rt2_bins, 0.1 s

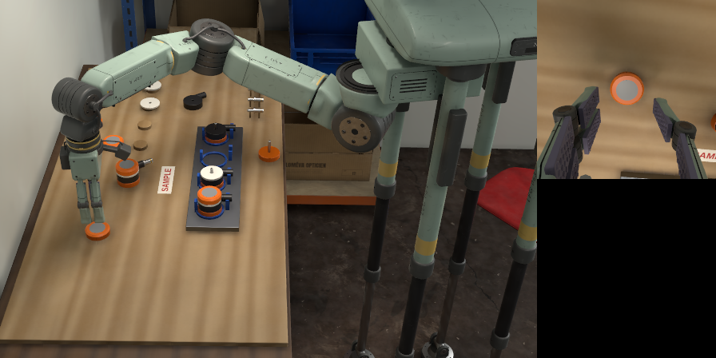R 796 60 889, -1 0 -100, -9 -100 0, 59. Base. Camera 718 1360 1932, -17 -77 -61, -98 19 2

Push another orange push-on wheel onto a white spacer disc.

0 128 128 128 128 128 128 130 128 128 128
